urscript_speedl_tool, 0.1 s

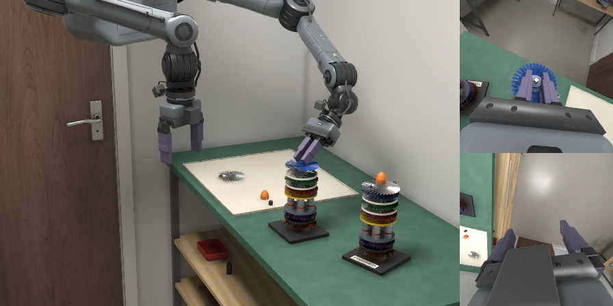R -111 537 1535, 0 100 0, -63 0 -78, 94. L 207 659 1839, -59 64 -49, -64 0 77, 19. Base. Camera 893, 0 33 94, 100 0 0

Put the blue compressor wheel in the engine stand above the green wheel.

speedl(in_tool([0.000, 0.000, 0.000, 0.00, 0.00, 0.00]), a=5) # right
rq_move(0) # right
speedl(in_tool([-0.017, 0.001, 0.016, 0.00, 0.00, 0.00]), a=5) # left
rq_move(254) # left
set_base([0.000, 0.000, 0.00])
